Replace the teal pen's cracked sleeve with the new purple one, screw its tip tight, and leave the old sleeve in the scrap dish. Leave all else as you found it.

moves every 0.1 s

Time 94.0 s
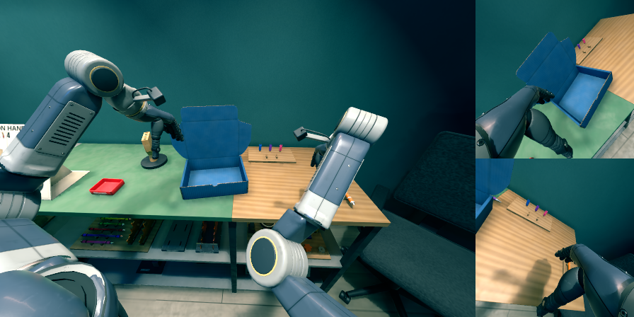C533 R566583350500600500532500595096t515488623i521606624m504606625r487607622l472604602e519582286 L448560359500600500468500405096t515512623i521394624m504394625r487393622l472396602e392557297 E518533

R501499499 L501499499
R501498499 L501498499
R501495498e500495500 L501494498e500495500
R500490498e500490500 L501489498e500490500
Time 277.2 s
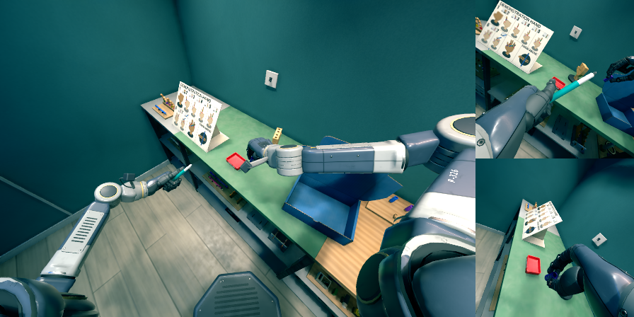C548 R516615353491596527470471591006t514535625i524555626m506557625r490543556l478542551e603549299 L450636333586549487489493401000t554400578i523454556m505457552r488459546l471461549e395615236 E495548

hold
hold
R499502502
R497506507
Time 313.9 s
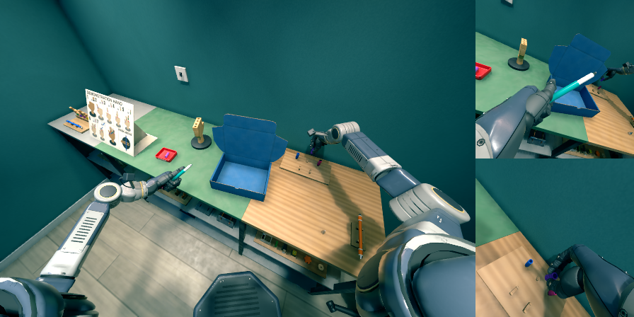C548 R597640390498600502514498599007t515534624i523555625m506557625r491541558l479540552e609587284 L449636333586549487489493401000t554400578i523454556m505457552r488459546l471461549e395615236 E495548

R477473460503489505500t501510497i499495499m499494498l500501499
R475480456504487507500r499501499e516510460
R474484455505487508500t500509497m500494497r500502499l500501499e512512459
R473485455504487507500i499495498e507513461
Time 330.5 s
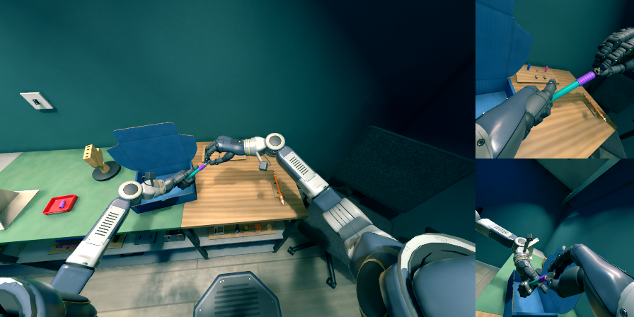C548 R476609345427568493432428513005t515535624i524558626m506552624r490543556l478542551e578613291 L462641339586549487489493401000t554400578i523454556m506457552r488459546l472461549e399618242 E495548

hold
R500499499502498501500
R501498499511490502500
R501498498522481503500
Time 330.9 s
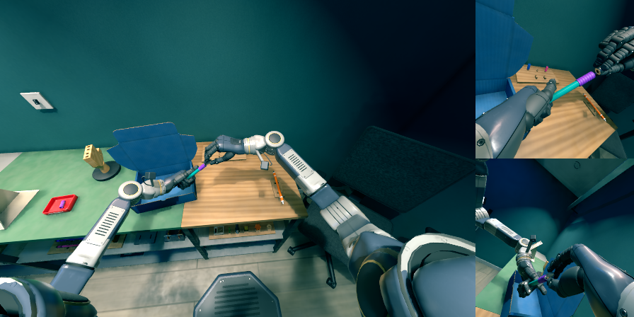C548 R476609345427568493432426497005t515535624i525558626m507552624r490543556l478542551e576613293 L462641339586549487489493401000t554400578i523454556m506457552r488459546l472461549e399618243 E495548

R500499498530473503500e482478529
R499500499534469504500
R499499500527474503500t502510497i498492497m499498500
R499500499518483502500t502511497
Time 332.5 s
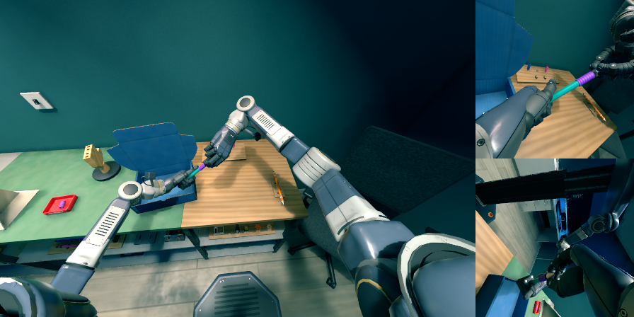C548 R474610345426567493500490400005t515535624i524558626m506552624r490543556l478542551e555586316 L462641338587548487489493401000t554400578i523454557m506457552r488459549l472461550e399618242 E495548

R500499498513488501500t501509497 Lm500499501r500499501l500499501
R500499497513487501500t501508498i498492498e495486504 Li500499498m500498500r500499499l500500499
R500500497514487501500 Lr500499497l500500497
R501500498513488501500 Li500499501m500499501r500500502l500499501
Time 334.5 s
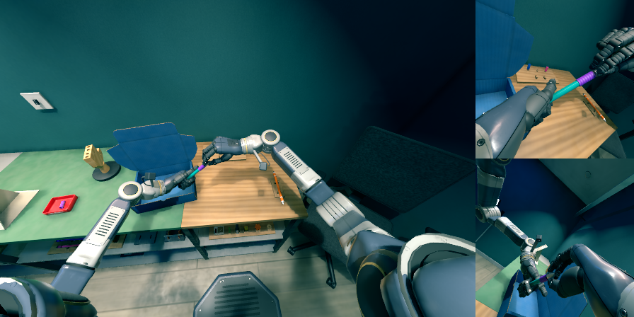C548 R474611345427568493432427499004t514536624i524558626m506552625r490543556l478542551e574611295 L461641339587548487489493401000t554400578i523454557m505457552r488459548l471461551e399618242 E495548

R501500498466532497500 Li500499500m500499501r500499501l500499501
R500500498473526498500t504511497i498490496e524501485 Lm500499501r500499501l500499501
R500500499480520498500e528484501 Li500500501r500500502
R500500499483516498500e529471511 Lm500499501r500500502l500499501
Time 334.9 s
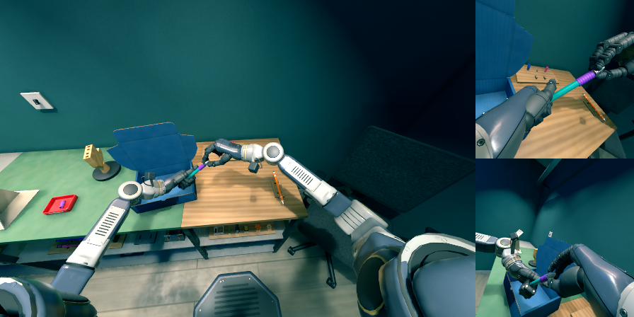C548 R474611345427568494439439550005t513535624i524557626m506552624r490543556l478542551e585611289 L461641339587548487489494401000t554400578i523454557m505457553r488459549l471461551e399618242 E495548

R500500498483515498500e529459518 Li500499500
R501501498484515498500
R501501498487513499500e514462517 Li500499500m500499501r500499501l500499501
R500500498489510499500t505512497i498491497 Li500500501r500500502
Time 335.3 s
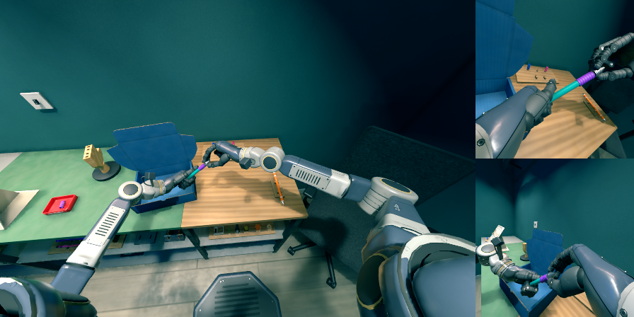C548 R474611345427568494451454574004t514535624i524557626m506552624r490543556l478542551e595593296 L461641339587548487489493401000t554400578i523454558m505456554r488459551l471460553e399618242 E495548

R499499497489509499500e498500502 Li500500499m500499500r500499500
R499500498489509499500 Li500499497m500498499r500499495l500501495
R499500499489510499500 Li500499500m500499501r500499501l500499501
R500500499489510499500 Li500499500m500499501r500499501l500499501
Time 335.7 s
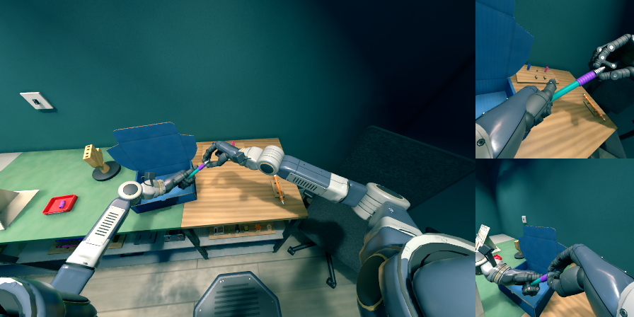C548 R474611345427568493462467586004t514536624i524558626m506552624r490543556l478542551e593598295 L461641339587548487489494401000t554400578i523454557m505456553r488459550l471460553e399618242 E495548

R500500499487512499500 Lm500499501r500499501l500499501
R499501498477521497500 Lm500499501r500499501l500499501
R500501498467531496500e465515509 Li500499500
R500501499463535496500
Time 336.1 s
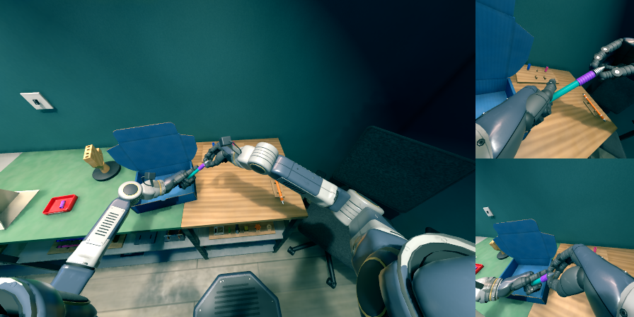C548 R474611345426567493495505600004t514536624i524558626m506552624r490543556l478542551e583607295 L461641339587548487489494401000t554400578i523453558m505456554r488458551l471460554e399618242 E495548

R500501499462536496500e461489529
R500501498461535495500 Li500500497m500498498r500499494l500501493
R500500497461535495500t505511496m500499500 Li500499500m500499501r500500501l500500499
R500500497461535495500e460480522 Lm500499501r500499501
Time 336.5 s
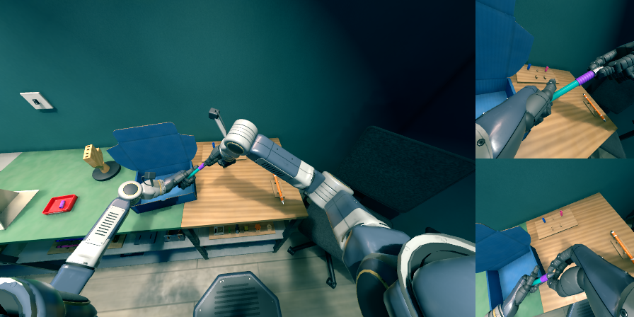C548 R474611345426567494545556570004t514536624i524558626m506552625r490543556l478542551e566601306 L461641339587548487489493401000t554400578i523453558m505456554r488459550l472461552e399618242 E495548

R500500497463533496500 Li500499500m500499501r500499501l500499501
R499499496469528497500 Li500499500m500499501r500499501l500499501
R500499496476521497500 Li500500496m500498498r499499495l500500494
R500500497486510498500
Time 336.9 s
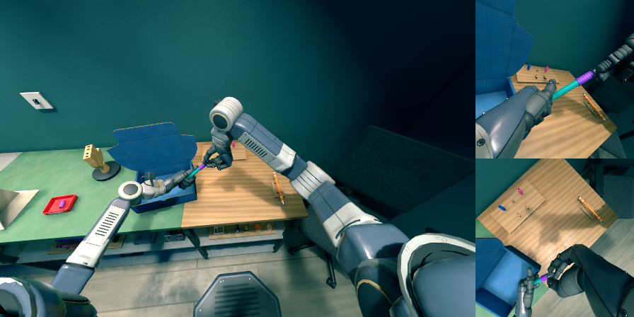C548 R474611344427568495566572521005t515536624i524558626m506552625r490543556l478542551e554595312 L462641339587548487489493401000t554400578i523453557m505456553r488458549l472461551e399618242 E495548

Li500500497
Li500499500m500499501r500500501l500499501
R501500498 Li500499500l500499501
Rt503507498i499494498 Lm500499501
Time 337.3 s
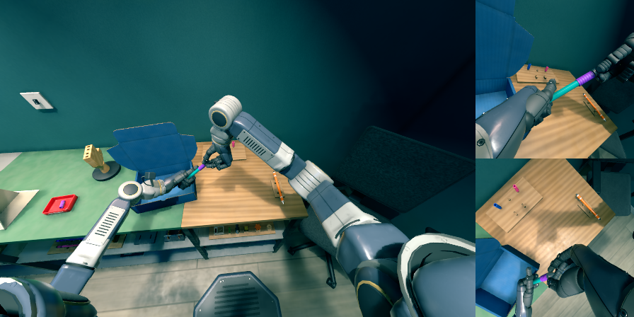C548 R474611344427568493566573519005t515535624i524558626m506552625r490543556l478542551e552595312 L461641339587548487489493401000t554400578i523454557m506456553r488459548l472461550e399618242 E495548

R500499500t501502500i500498500m501500500 Li500499500r500499501l500499501
R499498501500499501500t500499500i500501500m500501500 Li500499498m500498499r500498497l500500497
Rt500498500i500502500m500503500
R500499500503497501500t500497500i499503500m500504500
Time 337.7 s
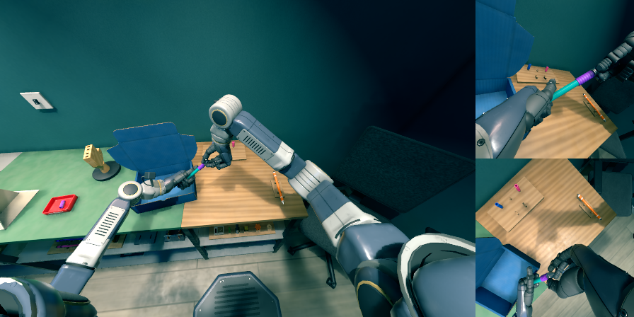C548 R474610345427567493565573521009t515534624i524561626m506553624r490543556l478542551e552595312 L461641339587548487489493401000t554400578i523454556m506457552r488459546l472462549e399618242 E495548

R501500499511490501500t500496500i499504500m500506501
R501500499521482502500i499504499m500511501r500499502l500499501e519505496
R501500499529474504500i500502499m500512501r500498506l501498505 Lt501500500
R502500499535468504500i500500499m500509500r500499505l500498504
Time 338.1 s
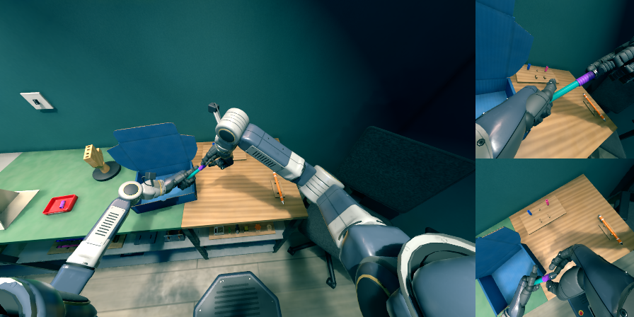C548 R474611345427567493549560564020t515530624i523565625m506565625r490541560l478540554e560598310 L462641338587548487489493401000t554400578i523454556m506457551r488459546l472462548e399618242 E495548

R502500499537466504500m500502500r500499503l501498506e538518481
R501499498537466504500m500498500r500498503
R501500498537466504500m500497500r500498503l501500504e538519472
R501500499537466505500r500499503l500500502
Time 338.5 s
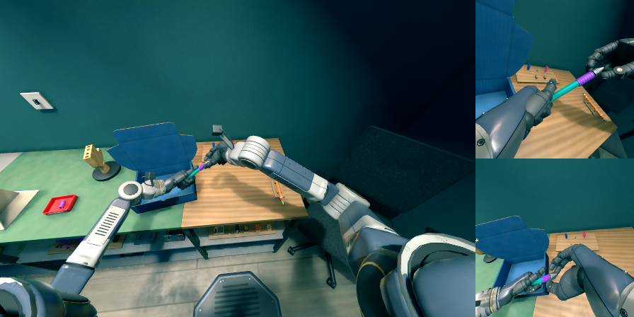C548 R473611345427568493501512599019t515530624i523564625m506564625r490539564l479539559e576606299 L462641339586549487489493401000t555400578i523454556m506457551r488459546l472462548e399618242 E495548

R501500499536466505500e536505475
R501500499534468504500r500501501
R502500500525477504500r500501501
R502500501516485503500r500501501
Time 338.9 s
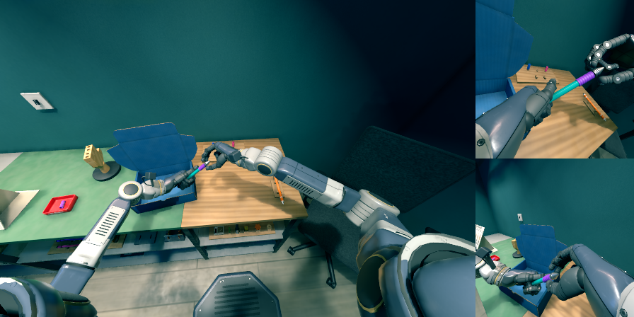C548 R473611344427568492461468587019t515530624i523564625m506564625r490540565l478539559e590604293 L461641339586549487489493401000t555400578i523454556m506457551r488459546l472462548e399618242 E495548

R501500500513488502500
R501500500512489502500e511476510
R502500500512490501500e505488505
R502499501512489501500e496510496
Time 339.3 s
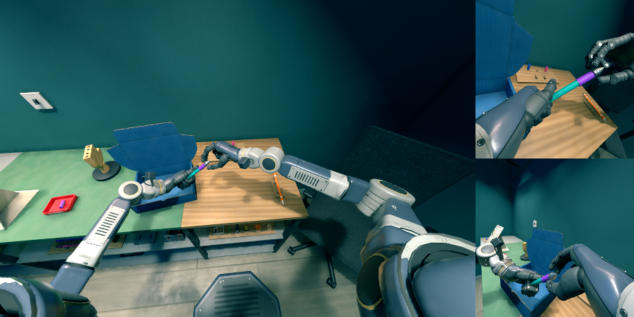C548 R474611345427568493449452572019t515530624i523564625m506564625r490540566l478539559e595595296 L462641339586549487489493401000t555400578i523454556m506457551r488459546l472462548e399618242 E495548

R500499500514487502500e484535485
R499499498517484502500e474546480
R500499498518483502500e469539484
R500500499519483502500e470527491
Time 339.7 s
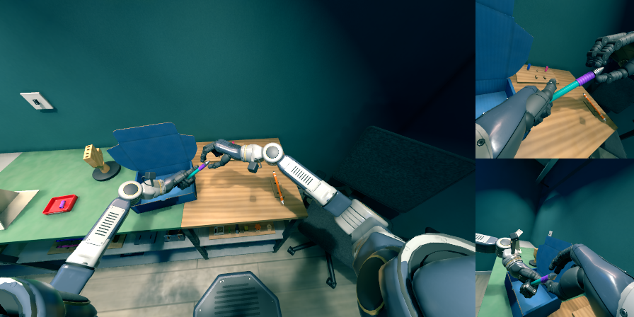C548 R474611345427568493436436544019t515530624i523564625m506564625r490540566l478539559e585611289 L461641339586549487489493401000t555400578i523454556m506457551r488459546l472462548e399618242 E495548

R500501499524478503500e469516502
R501501499532471504500
R500500499536467504500
R500499500538465504500
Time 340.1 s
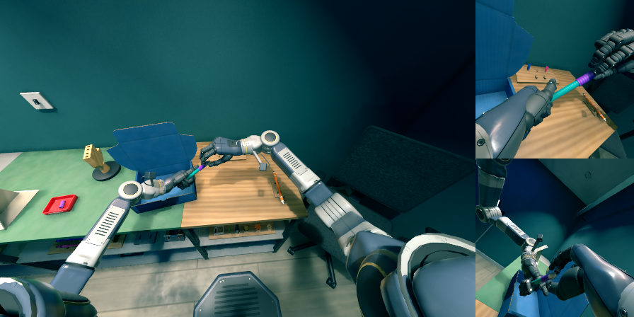C548 R474611345427568493435427479019t515530624i523564625m506564625r490540566l478539559e573612295 L462641339586549487489493401000t555400578i523454556m506457551r488459546l472462548e399618242 E495548

R500498499538465504500
R500498499538465504500e473461536
R500499499538465504500e474455533
R500499499537466504500
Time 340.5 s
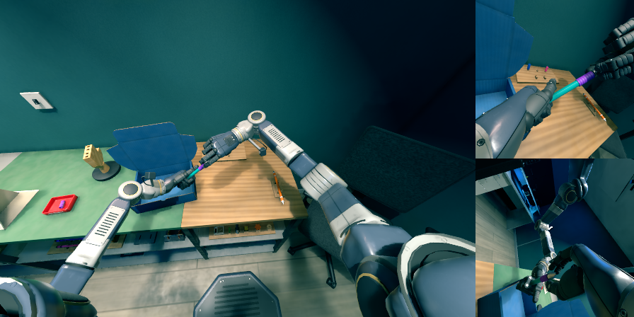C548 R473611345426567493468456416019t515530624i523564625m506564625r490540566l478539559e562596310 L462641338586549487489493401000t555400578i523454556m506457551r488459546l472462548e399618242 E495548

R501499499537466503500
R501499498538466503500e477465515
R500499498533470503500
R501499499526476503500
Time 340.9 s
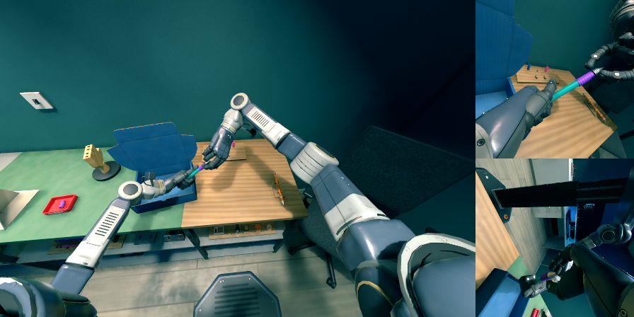C548 R473611345427567493510501401019t515530624i523564625m506564625r490540566l478539559e552582317 L462641338586549487489493401000t555400578i523454556m506457551r488459546l472462548e399618242 E495548

R501500499517485502500
R501500499507494500500
hold
hold
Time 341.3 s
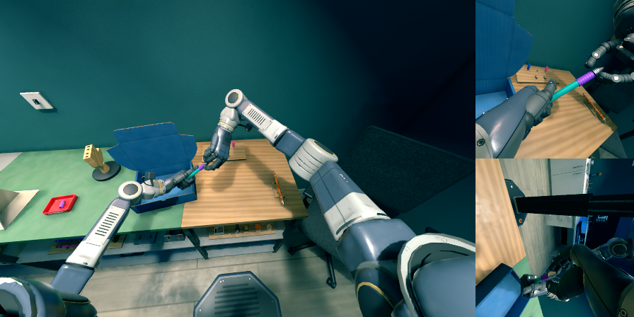C548 R473611345427568493524516404019t515530624i523564625m506564625r490540566l478539559e551579318 L462641338586549487489493401000t555400578i523454556m506457551r488459546l472462548e399618242 E495548

R502499498499501500500t500501500m500498500
Rt500505500i500496500m500495500
R502499498499501500500
R501500499499501500500t500505500i500496500m500495500
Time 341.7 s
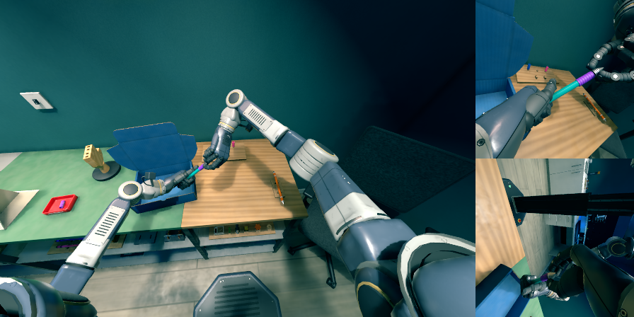C548 R473611345427568493523514404012t515533624i523561625m506560625r490540566l478539559e551580318 L462641338586549487489493401000t555400578i523454556m506457551r488459546l472462548e399618242 E495548

R501500499499501500500t500504500i500496500m500495500
R501499499498503500500t500499500i501500500m500495500
R501499499490510499500t500499500i500501500m500495500
R501500499481518498500t501505499i500498500m500499499e505510497
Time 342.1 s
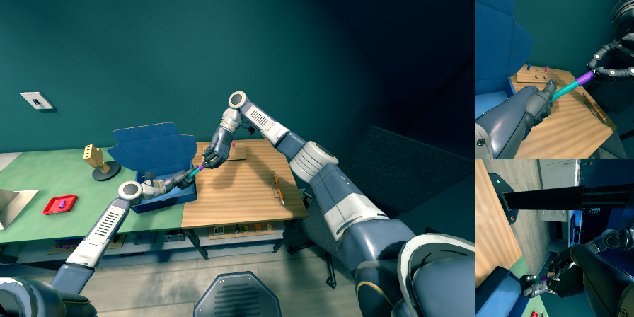C548 R473611345427568493512503401009t515533625i524561625m506554626r490540566l478539559e552581317 L462641339587549487489493401000t555400578i523454556m506457551r488459546l472462548e399618242 E495548

R502501499472526498500t501510498i499495499m500497498r500500498l501501498 Li500499500m499499501r500499503l500499501
R502500499466531497500t501512496i499494498m500497497r500500497
R502500498464533496500t502511496i499494497m500495497l501501497e524532484 Ll500499501
R502500498463534496500t503512496i499493498r500500497 Li500500501m500499501r500500502l500499501
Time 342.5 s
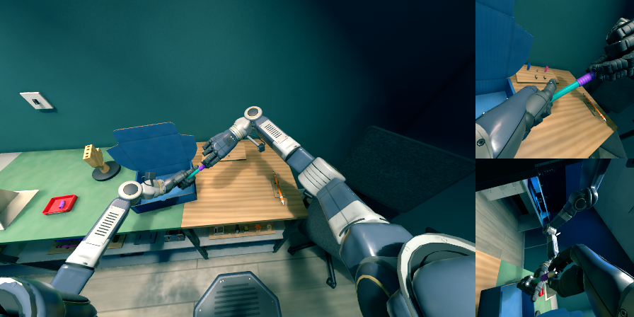C548 R474611345427568493465455418005t514536624i524559625m506554624r490540563l479540557e559592312 L462641338586549487489494401000t555400578i523454557m505457552r488459549l472461550e399618242 E495548

R501500498463535497500t503512496r500500497l500500498
R501499498463535497500l500500498e529536469 Ll500499501
R501499497463534497500r500500497l500500498
R501500497463534497500i498493497l500501498 Li500499498m500498500r500499498l499500498
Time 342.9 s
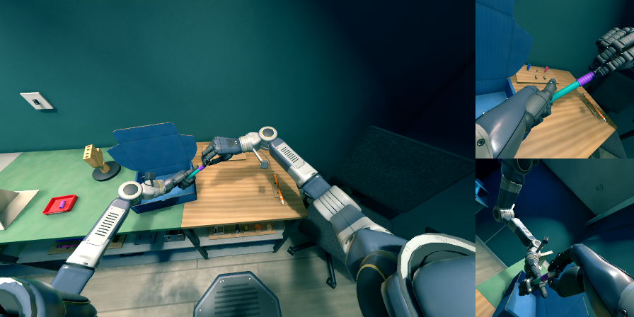C548 R474611345427568493436428473005t514537624i525559626m506554624r490540560l479540555e572608299 L462641338586549487489494401000t555400578i523454558m505457553r488459550l472461551e399618242 E495548

R500500498465533496500e524521468 Li500498497r499498496l499500496
R500499498467531496500r500501498l500501498
R500499498473526498500e525498487
R500499498479520498500
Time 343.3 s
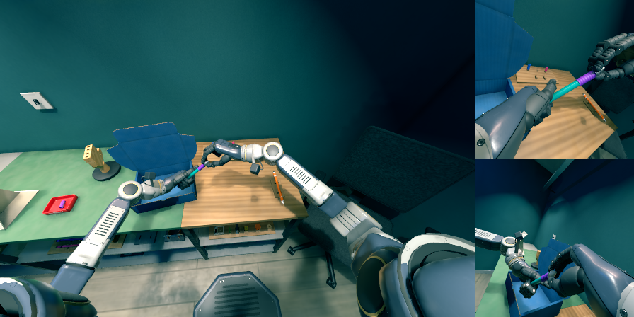C548 R473611345427567493437436544005t514537624i524559625m506554624r490541557l478541552e582613288 L461641339587549487489494401000t555400578i523454556m505457552r487459546l471462548e399618243 E495548

R501499498482517498500t504512497r499501499l500501499
R501499498483516498500
R500499499484515498500e519471514
R500499498485514498500t503512496m499497499r500501499 Lm500497501
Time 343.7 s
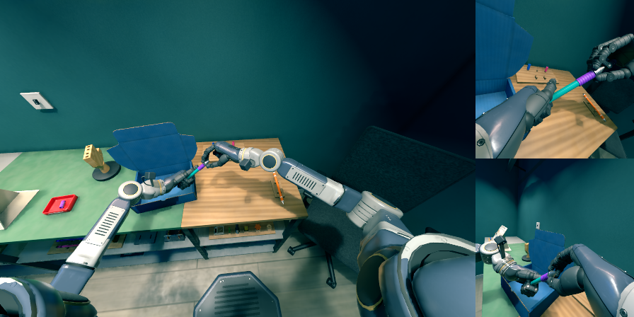C548 R474612345427568493449452572005t515537624i524560625m506554624r490542557l478542551e591604292 L461641339587548487489494401000t555400578i523454556m505457552r487459546l471462548e399618242 E495548

R500499497485513499500e503491506
R500499498485513499500 Lm500498501
R500498499486513499500 Li500499500m500499501r500499502l500499501
R499499499483516498500
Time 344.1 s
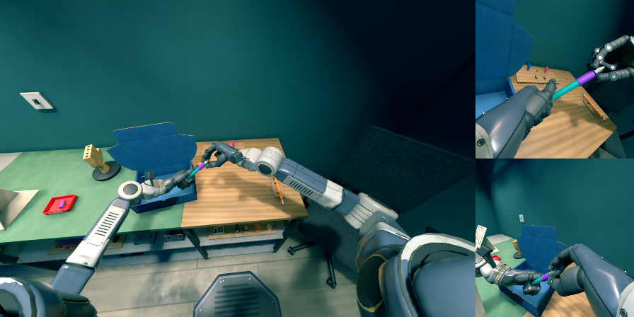C548 R473611344426567493465472589004t514537624i524560625m505554624r490542556l478542551e589606291 L461641339587548487489494401000t555400578i523454556m505457552r487459547l471461549e399618242 E495548

R500499499475523497500t503508497m501499499 Li500500501m500499502r500500502l500499501
R500499500468530496500e468507513 Li500499499m500498501r500499498l500500498
R500499500464534496500t504510497
R500499500463535496500t504512496i498491497m500497499e463485531
